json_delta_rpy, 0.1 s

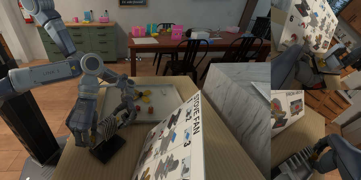R 540 -56 114, 0 0 -100, 23 -97 0, 19, tips 13 30 124, 23 65 125, 6 64 125, -9 40 62, -21 40 56. L 561 61 83, -19 -97 -17, -98 20 0, 28, tips 16 -19 124, 16 -79 125, 7 -45 63, -10 -43 56, -22 -42 51. Base. Camera 801 -249 497, -37 74 -56, 90 45 -1

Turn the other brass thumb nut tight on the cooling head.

{"right": {"position": {"x": -0.7, "y": -0.6, "z": -0.5}, "rotation": {"roll": 0.1, "pitch": -0.1, "yaw": 11.5}, "grip": 0.22}, "left": {"grip": 0.13}}
